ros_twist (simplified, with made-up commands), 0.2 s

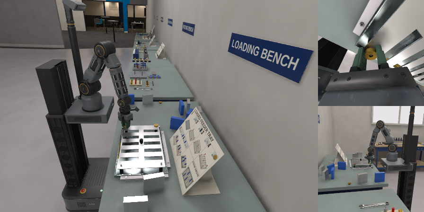R 313 -132 66, 0 0 -100, 77 -64 0, 27. Base. Camera 456 -1162 779, 7 88 -47, 100 -6 4

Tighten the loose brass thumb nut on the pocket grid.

twist: {linear: {x: 0.000, y: 0.000, z: 0.000}, angular: {x: 0.00, y: 0.00, z: -2.11}}
gripper: {position: 0.001}
cmd_vel: {linear: {x: 0.000, y: 0.000}, angular: {z: 0.00}}
